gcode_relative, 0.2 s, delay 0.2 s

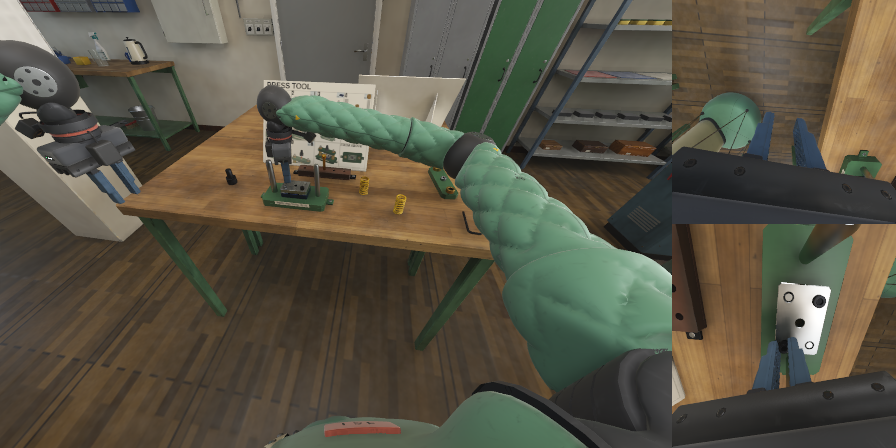R 778 2 933, 0 0 -100, -100 6 0, 12. L 623 340 1031, 0 0 -100, 86 -50 0, 26. Camera 143 -14 1312, 71 -16 -69, -21 -98 0

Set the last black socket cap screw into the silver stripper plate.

T1 G91 G1 X0.1 Y0.4 Z0.0 A0.0 B0.1 C2.1 S26.5
T2 G91 G1 X0.3 Y-0.3 Z-0.1
